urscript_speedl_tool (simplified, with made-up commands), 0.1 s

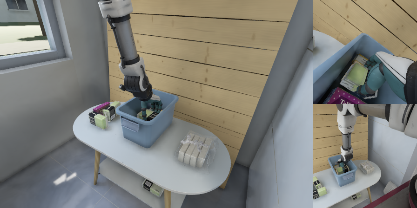R -21 416 635, -1 100 0, 52 0 86, 62, tips 15 10 124, 21 87 126, 4 87 125, -13 87 121. Camera 901, 2 49 87, 100 -3 0

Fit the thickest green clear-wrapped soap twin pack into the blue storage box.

speedl(in_tool([0.001, 0.000, 0.039, 0.00, 0.00, 0.00]), a=5)
rq_move(129)
set_thumb([0.000, 0.018, -0.005])
set_index([-0.004, -0.010, -0.003])
set_middle([0.000, 0.000, 0.000])
set_ring([0.000, 0.000, 0.000])
